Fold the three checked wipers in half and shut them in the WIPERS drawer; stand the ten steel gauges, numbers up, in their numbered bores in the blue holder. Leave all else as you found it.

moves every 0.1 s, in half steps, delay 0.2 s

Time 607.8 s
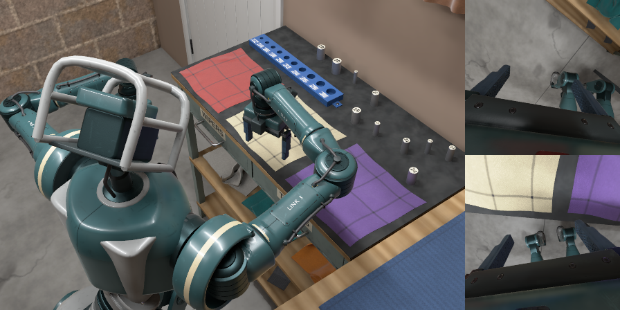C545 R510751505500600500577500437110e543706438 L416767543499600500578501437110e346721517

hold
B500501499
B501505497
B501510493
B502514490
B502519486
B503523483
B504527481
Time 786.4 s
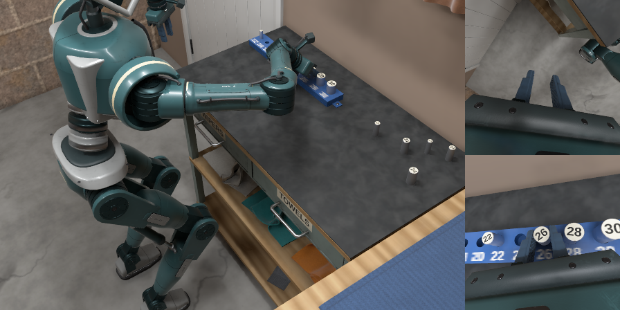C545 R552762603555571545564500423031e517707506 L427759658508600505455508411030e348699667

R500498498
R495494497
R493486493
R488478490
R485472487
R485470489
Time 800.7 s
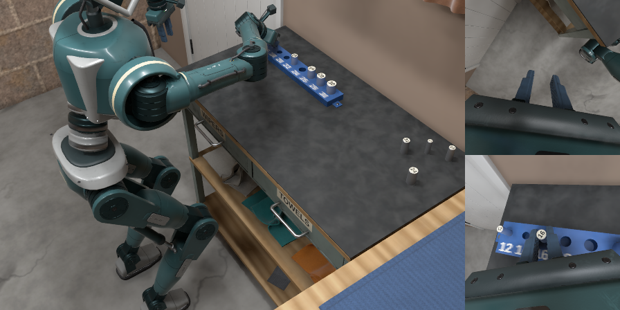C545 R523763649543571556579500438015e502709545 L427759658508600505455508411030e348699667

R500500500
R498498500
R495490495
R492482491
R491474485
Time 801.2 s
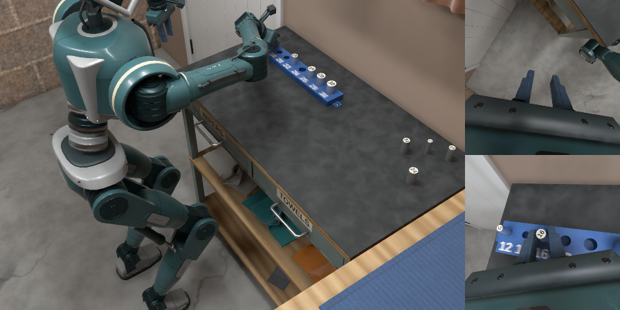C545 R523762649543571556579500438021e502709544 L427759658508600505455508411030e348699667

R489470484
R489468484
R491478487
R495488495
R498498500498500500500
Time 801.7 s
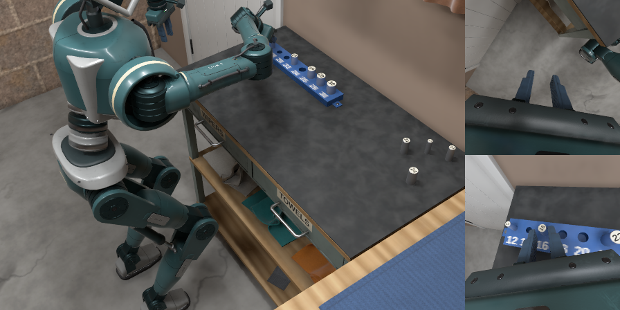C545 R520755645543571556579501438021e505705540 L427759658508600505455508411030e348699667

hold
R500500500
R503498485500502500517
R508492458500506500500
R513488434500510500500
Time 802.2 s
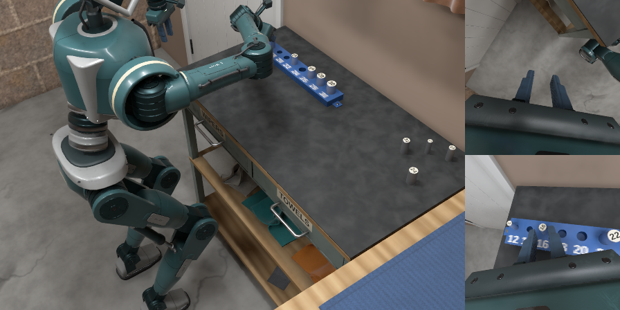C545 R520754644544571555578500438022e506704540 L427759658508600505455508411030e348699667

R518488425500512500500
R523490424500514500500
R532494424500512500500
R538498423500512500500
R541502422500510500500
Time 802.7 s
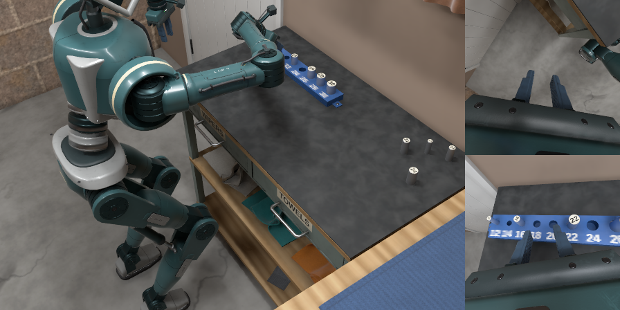C545 R525751625549571551571500430038e513701524 L427759658508600505455508411030e348699667

R541502420500510500500
R543500420500510500500
R547500417498512500500
R548500415498512500500
R550500412500510500500
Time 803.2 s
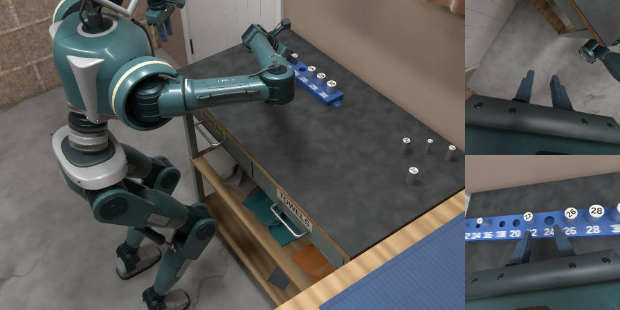C545 R537752603554571546564500423038e517701505 L427759658508600505455508411030e348699667

R552500412500510500500
R554500412500512500500
R554500414500512500500
R554500412500512498500
R554500412498512500500
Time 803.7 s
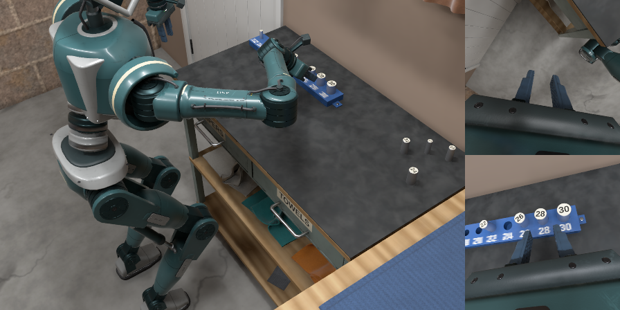C545 R550751580558571540556501417038e516700484 L427759658508600505455508411030e348699667

R556502413498512500500
R560500412500514500500
R561502410500514500500
R563500408500514500500
R563502410500512500500
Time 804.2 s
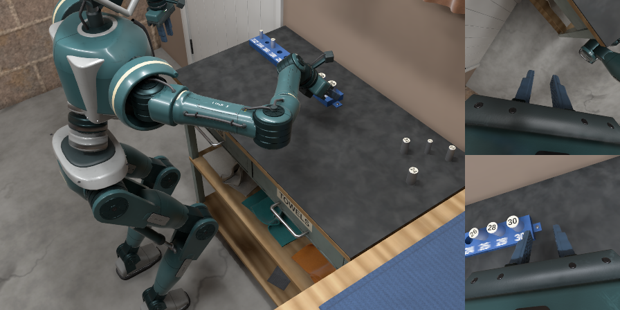C545 R565752556563571533546500411038e510700467 L427759658508600505455508411030e348699667

R564502412500512500500e482492463
R563502416500514500500
R561502420500514498500
R556504425500512500500
R554504432500512500500
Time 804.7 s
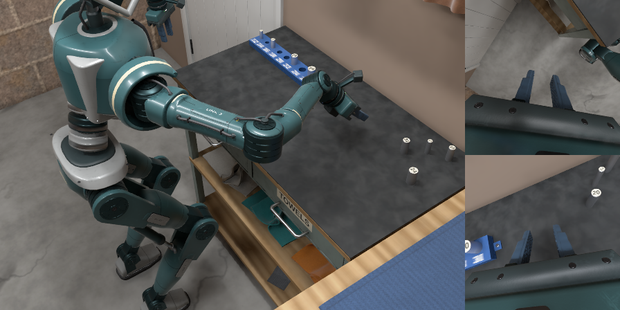C545 R582752533566571525535500406038e505700458 L427759658508600505455508411030e348699667

R549504441500512500500
R545506450500510500500
R543510459500508500500
R544514467500508498500
R542518475500506498500
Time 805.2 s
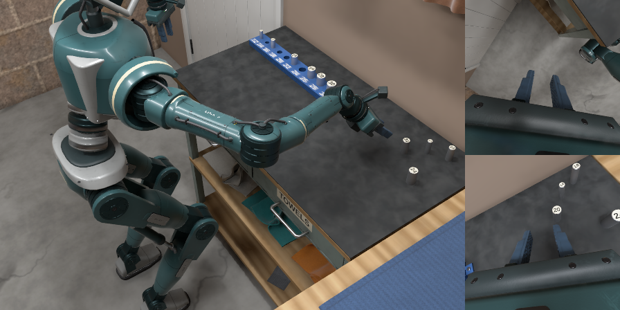C545 R595754518568571519526500404038e505700457 L427759658508600505455508411030e348699667

R541522482500506500500
R532518487
R517508493
R504502497
hold
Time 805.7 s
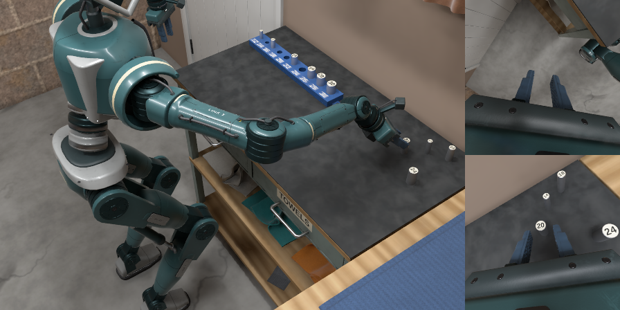C545 R604758513569571516522500403038e507702461 L427759658508600505455508411030e348699667

hold
hold
R502506502
R507510503
R511514504498502500500
R511514506
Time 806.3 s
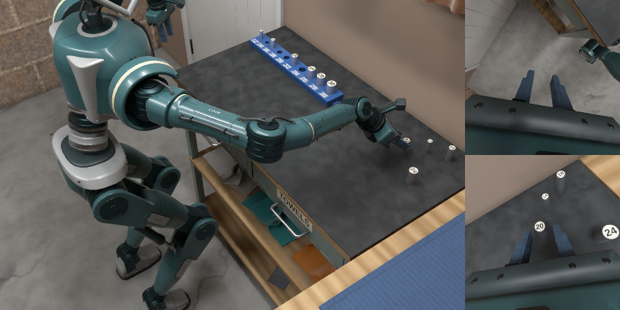C545 R605759514569571516522500403038e508703462 L427759658508600505455508411030e348699667

R511514506
R511514506500500500490
R511512506
R509512504
hold
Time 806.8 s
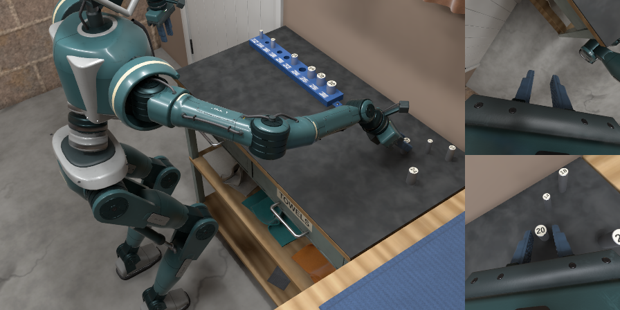C545 R608763515569571515522499402028e510704466 L427759658508600505455508411030e348699667

hold
hold
R500500500500500500472
hold
hold
R500500500
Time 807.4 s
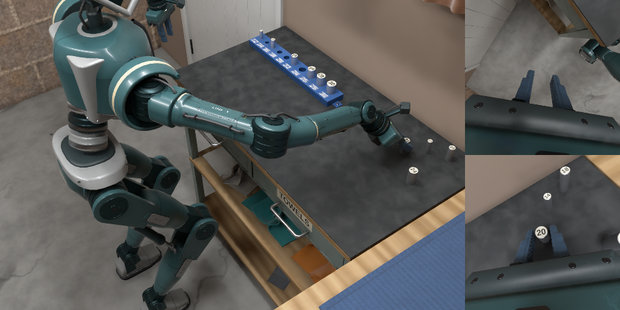C545 R608764515569571515522500402020e510705467 L427759658508600505455508411030e348699667

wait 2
R498486500
R494472501502498498500
R483456507502496498500
R469452517500494500500
R457456529500492500500e489478476
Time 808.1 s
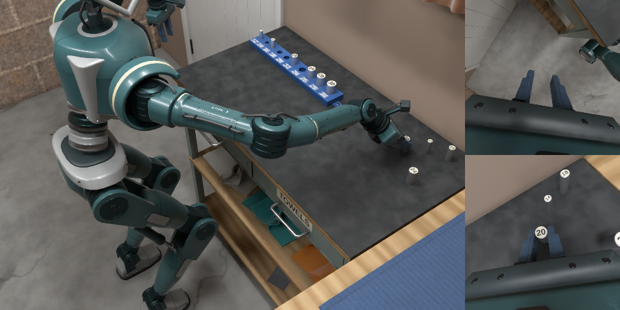C545 R607760516569570516522500403019e509703465 L427759658508600505455508411030e348699667

R447466539500492500500e489480478
R444478546500490500500
R445488550500490500500
R446494556500488500500
R443496560500488500500
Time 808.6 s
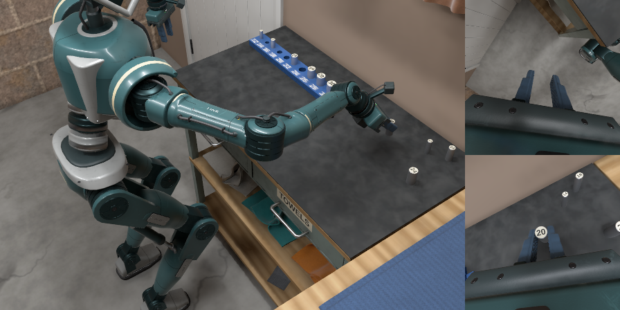C545 R595751525568570521530500405019e507699460 L427759658508600505455508411030e348699667

R440496565500488500500
R440496567500488500500
R439498570500488502500
R439498571500488502500
R442498575500488500500e518496531
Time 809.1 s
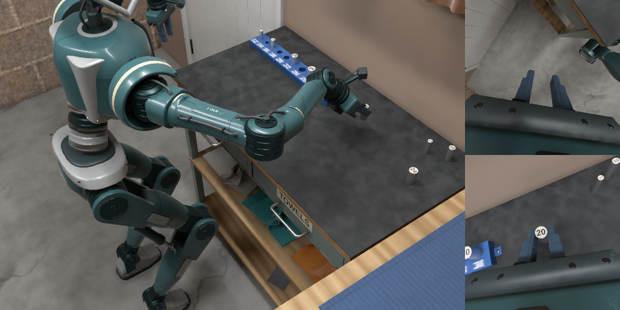C545 R579750542565570528540500408019e508699462 L427759658508600505455508411030e348699667

R442498577500488500500e518494537
R444498579500488500500e519496543
R446500578500488500500
R449500580500490500500
R449500580502490500500
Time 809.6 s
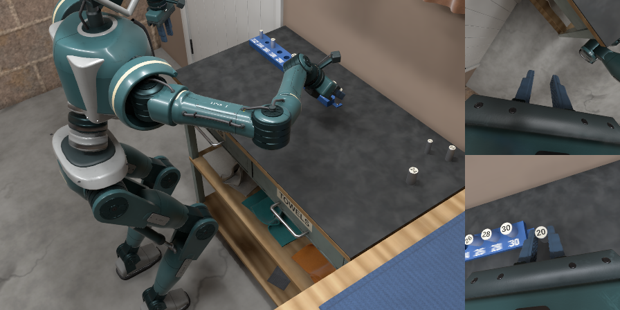C545 R564750562562571535549500413019e513699472 L427759658508600505455508411030e348699667

R448500578502490500500
R448500578500490500500
R450500577500490500500
R450500577500490500500
R450498577500490500500e506496570
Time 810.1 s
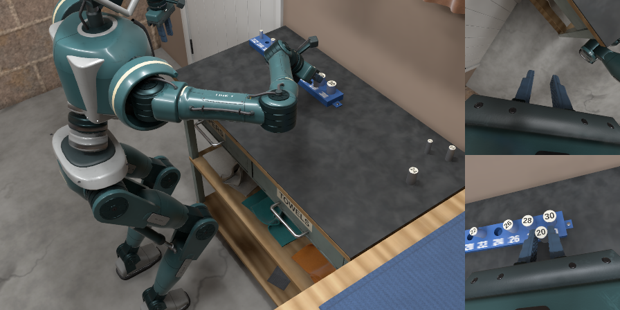C545 R550750583558570541557500418019e517700488 L427759658508600505455508411030e348699667

R450498577500490500500e502496573
R452498575500490500500e500496569
R453500573500490500500
R459498580502492500500
R462498585502492500500
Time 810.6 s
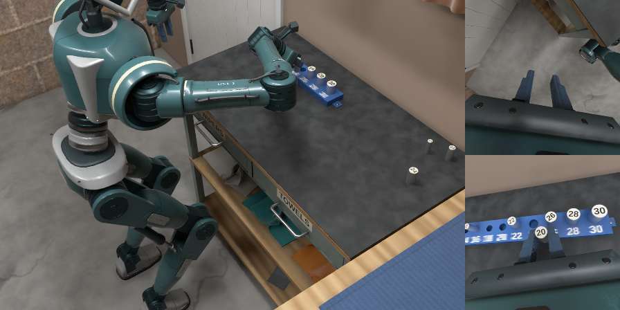C545 R537750604554571545564500423019e517700507 L427759658508600505455508411030e348699667

R470498586500492500500
R484498581500492500500
R503502567500492500500
R518512549
R523522532502496500500
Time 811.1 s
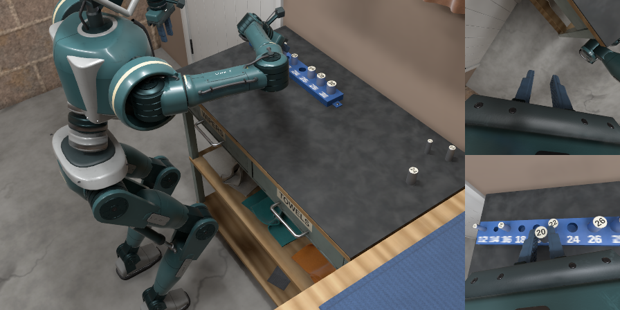C545 R530750625551571549570500428019e512701526 L427759658508600505455508411030e348699667

R518530521
R512528510
R505522503
hold
R500504498
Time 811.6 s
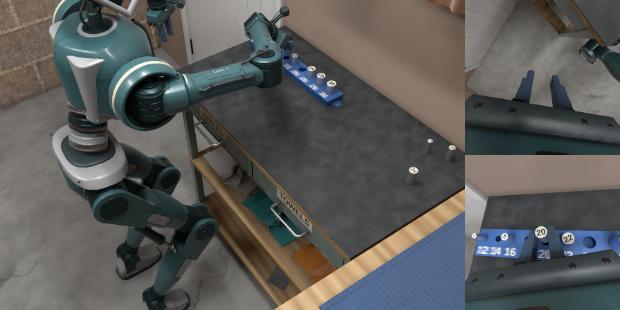C545 R534756632550570551571500430019e510705531 L427759658508600505455508411030e348699667

hold
hold
R498500498
R495500497
R497502495
R499502496
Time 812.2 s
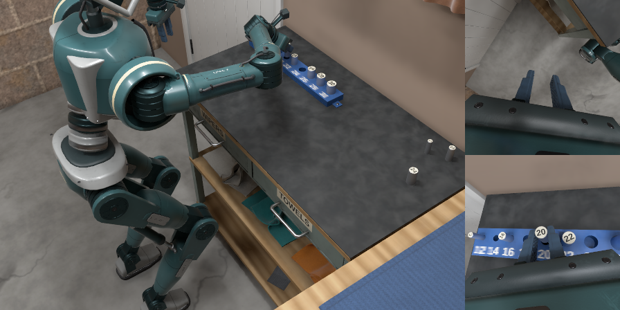C545 R534757632550570551571500430019e511705530 L427759658508600505455508411030e348699667

hold
R498502500
hold
R500504500
hold
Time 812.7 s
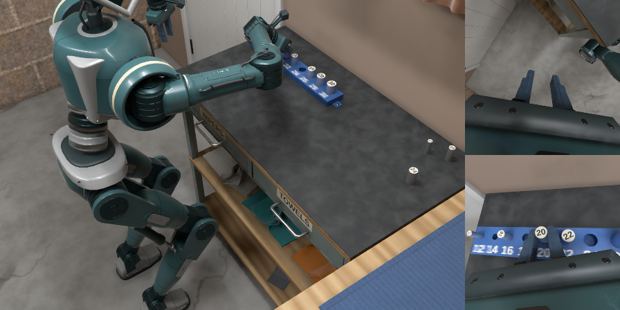C545 R534758631550570551571500430019e511705530 L427759658508600505455508411030e348699667

R500502500
R500502500
hold
R500502500
R500504500
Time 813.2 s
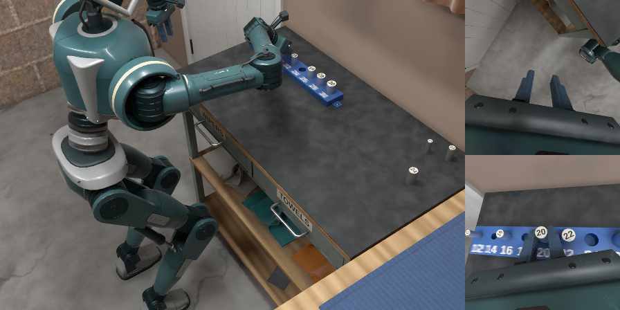C545 R534759631550570551571500430019e511706530 L427759658508600505455508411030e348699667

hold
R500502500
R500504500
R500506500
R500506500
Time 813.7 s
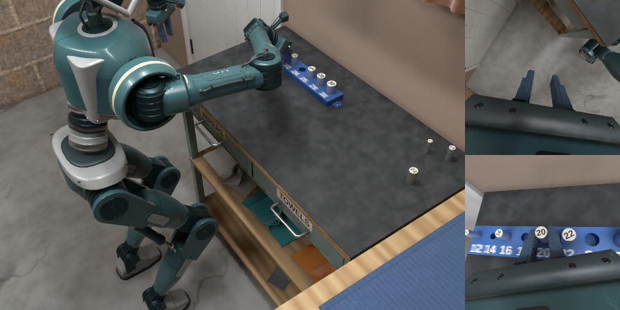C545 R534760631550570551571500430019e511706530 L427759658508600505455508411030e348699667

R500506500
R500506500
R500506500
R500506500
R500506500
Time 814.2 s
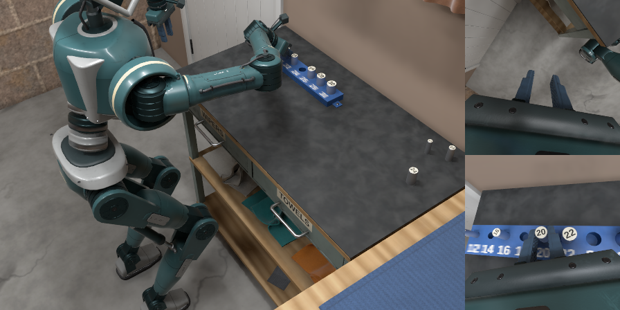C545 R534762631550570551571500430019e510707530 L427759658508600505455508411030e348699667

R500504500
R500502500
R500504500
hold
R500506500
R500508500
R500510500
R500500500
hold
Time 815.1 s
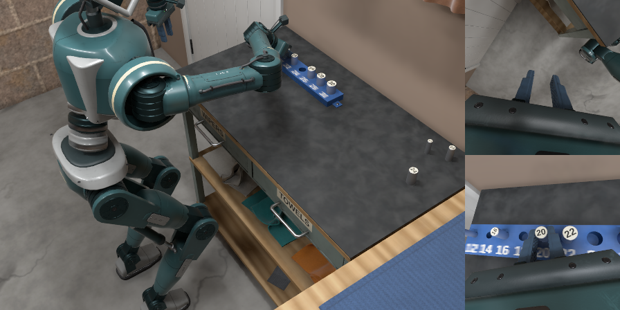C545 R534762631550570551571500430019e510708530 L427759658508600505455508411030e348699667

hold
hold
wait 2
R500500500500500500510
R500500500500500500506
hold
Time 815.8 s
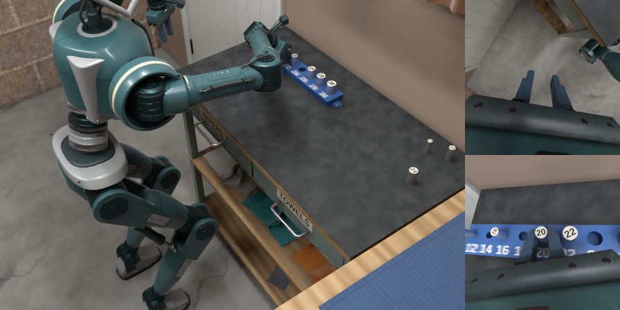C545 R534762631550570551571500430021e510708530 L427759658508600505455508411030e348699667

hold
R498498498
R495492495
R492482491
R489474488
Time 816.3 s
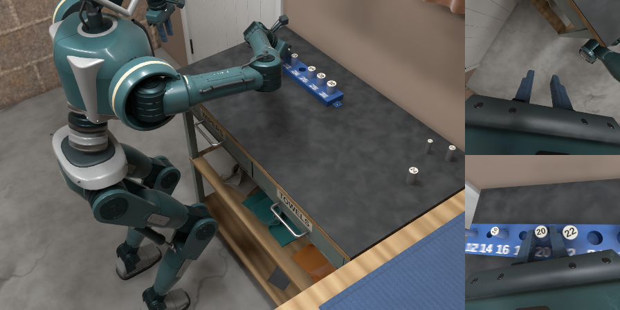C545 R533762631550570551571500430025e510707530 L427759658508600505455508411030e348699667

R487472486
R487470484
R489476488
R495488495
hold
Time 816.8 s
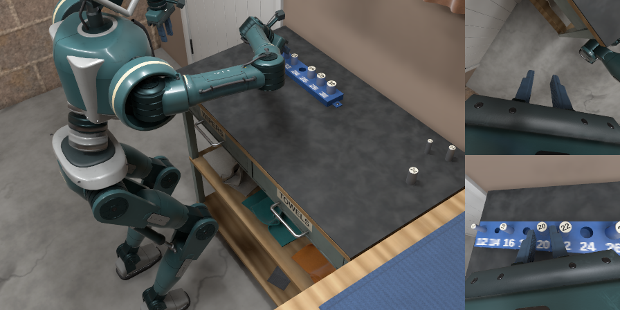C545 R530755628550570551571500430025e512703526 L427759658508600505455508411030e348699667

hold
R506494470500502500517
R514490440498506500500
R521488424498508500500
R521490424500508500500
R525492422500510500500
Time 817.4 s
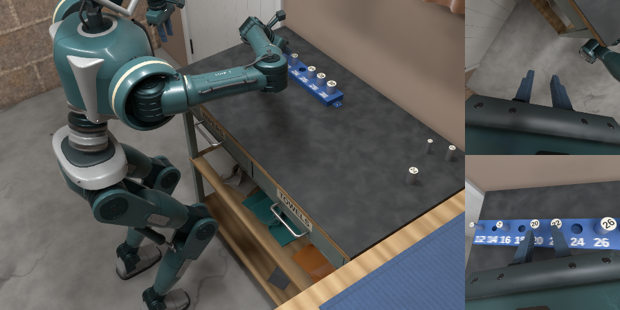C545 R532753619551571549569500428040e515701518 L427759658508600505455508411030e348699667

R529496419498510500500
R532498418498512500500
R536500417500512500500
R538500415500512500500
R539502412500512500500
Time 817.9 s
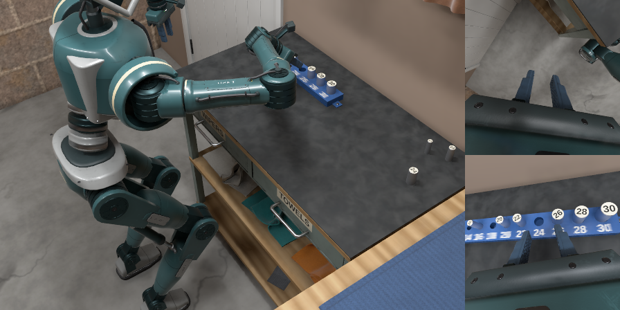C545 R539751598556571544562500422042e517700499 L427759658508600505455508411030e348699667

R541500410500512500500
R543500410500512500500
R545500409500514500500
R547500407498514500500
R547500407498514500500
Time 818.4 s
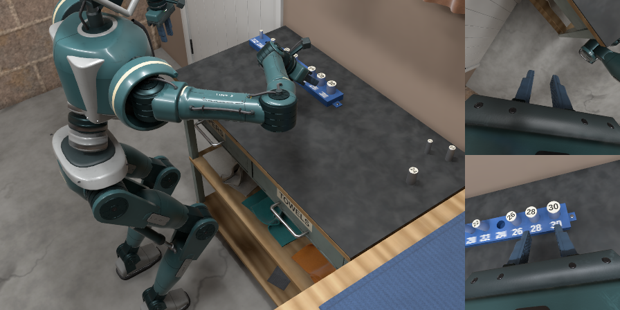C545 R550751574560570538553500415042e514700478 L427759658508600505455508411030e348699667

R549500407500514500500
R549500407500514500500
R548500405500514500500e469496439
R548500403500514500500e468494443
R549500400500514500500e465496446
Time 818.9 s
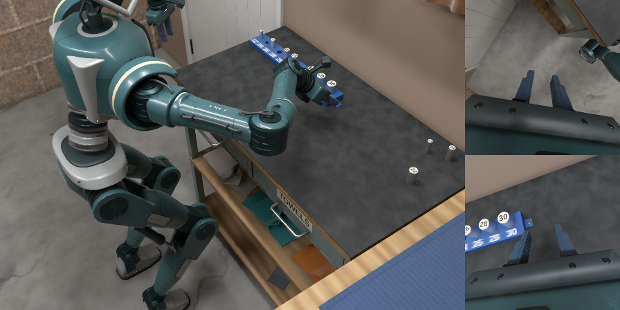C545 R563751549564571530542500409042e507700460 L427759658508600505455508411030e348699667

R549500400500514500500
R549502398500514500500
R547502401500512500500
R548502403500512500500
R547502409500514500500
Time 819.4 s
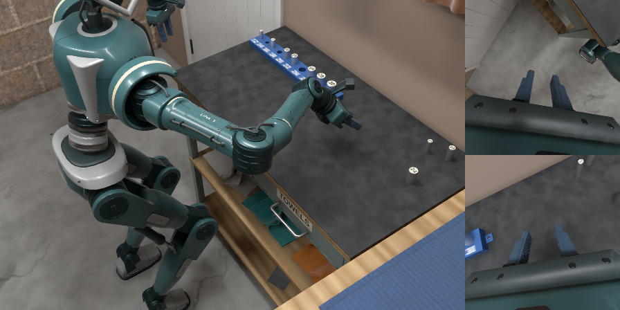C545 R575752523567571521530500405042e498700448 L427759658508600505455508411030e348699667

R546502415500514500500
R543502422500512500500
R539504429500512498500
R536506438498512498500
R536508448498510500500
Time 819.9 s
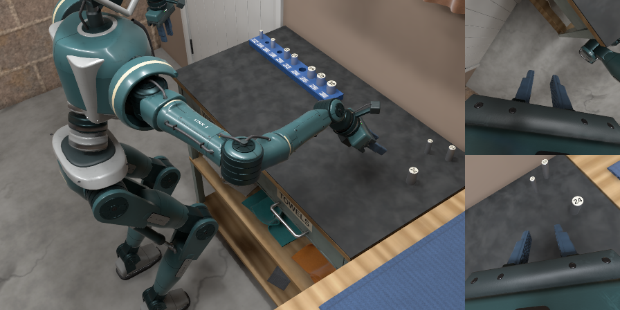C545 R587752500569571514520500402042e494700443 L427759658508600505455508411030e348699667

R539512460500506500500
R540518467500506500500
R540520474500506500500
R537520480500506500500
R522514489e515496513
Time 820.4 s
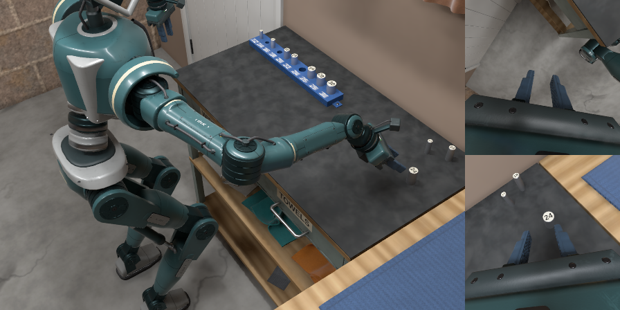C545 R598755488570571508512499401042e497701446 L427759658508600505455508411030e348699667

hold
hold
hold
R506506499
R511512502
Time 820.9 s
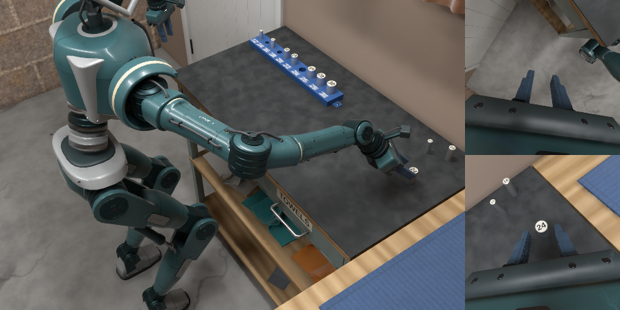C545 R602758486570571507510500401042e498700448 L427759658508600505455508411030e348699667

R513514504
R515514501
R515516501
R515518501500500500490
R515514503
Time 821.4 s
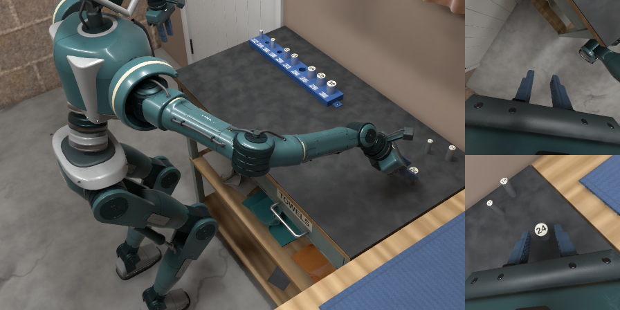C545 R605761486570571507510500401042e501702452 L427759658508600505455508411030e348699667

R513512504
R506508501
hold
hold
R500498500500502500468
